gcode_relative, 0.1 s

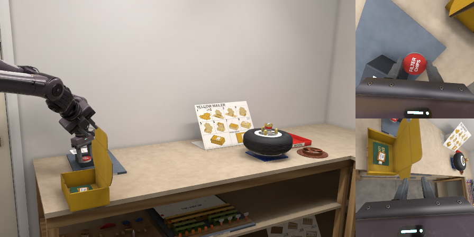R 457 -211 348, 55 53 -65, 77 -1 64, 30. L 527 251 84, 10 1 -99, -87 -49 -9, 52. Base. Camera 194 -1441 664, 44 87 -22, 89 -45 1

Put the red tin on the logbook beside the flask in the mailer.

T1 G91 G1 X-0.3 Y0.3 Z0.2
T2 G91 G1 X-17.1 Y-6.9 Z9.3 A0.0 B-0.5 C0.0 S49.6
